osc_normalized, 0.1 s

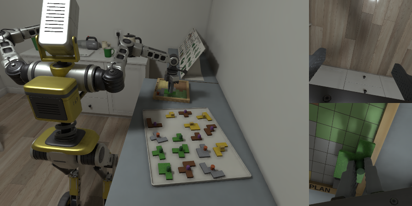R 378 -494 66, 0 1 -100, -89 -47 0, 14. L 469 254 195, 0 0 -100, 0 100 0, 110. Base. Camera -693 -462 644, 84 5 -54, 9 -99 4

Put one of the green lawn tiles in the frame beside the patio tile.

[-0.005, -0.002, -0.031, 0.000, 0.000, 0.000, 1.00, 0.000, 0.000, 0.000, 0.000, 0.000, 0.000, -1.00, 0.000, 0.000, 0.000]
